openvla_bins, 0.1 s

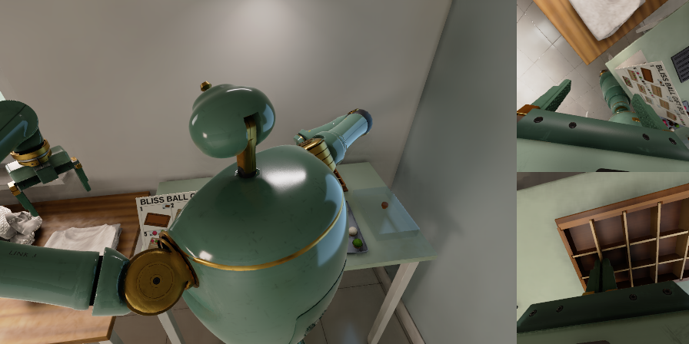R 202 29 1343, 3 80 60, 99 -12 10, 2. L -487 64 699, 3 79 61, 69 -46 56, 110. Base. Camera 891, -3 -79 -61

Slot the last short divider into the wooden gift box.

128 130 130 128 128 128 0 128 128 128 128 128 128 255 128 128 128
